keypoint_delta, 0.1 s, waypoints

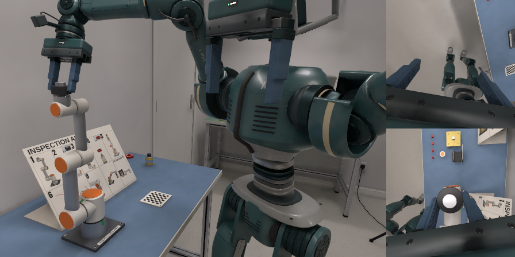R -334 62 623, -6 94 -34, -98 0 18, 44. L 66 26 343, 0 100 0, -55 0 84, 110. Base. Camera 1348, 1 25 97, 100 -4 0

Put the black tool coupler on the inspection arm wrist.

R500503500489500502512500498 L499500500 B500500500
